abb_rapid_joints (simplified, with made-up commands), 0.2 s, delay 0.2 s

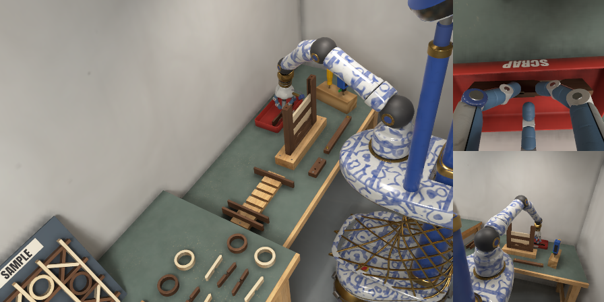R joints 13 62 -12 73 19 41 -88, 624 -194 51, 11 0 -99, 56 83 6, 25, tips 0 -21 146, 18 9 146, -18 10 147. Torso joints 537. Base. Camera -239 1208 1395, 49 -53 -69, -82 -55 -15
MoveAbsJ [12.5,61.5,-12.3,73.3,19.4,41.0,-88.0], v10, fine, tool0;
g_MoveTo 24.9;
Set_thumb [0.0,-20.8,146.5];
Set_index [17.7,9.2,146.5];
Set_middle [-17.8,10.4,146.8];
Set_torso [537.1];
Set_base [0.0,0.0,0.0];

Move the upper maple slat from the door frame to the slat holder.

MoveAbsJ [10.6,49.3,-13.7,79.6,16.8,46.9,-86.0], v300, fine, tool0;
g_MoveTo 29.8;
Set_thumb [0.0,-22.8,146.4];
Set_index [19.7,10.7,146.6];
Set_middle [-20.2,11.6,146.8];
Set_base [0.1,0.1,0.0];
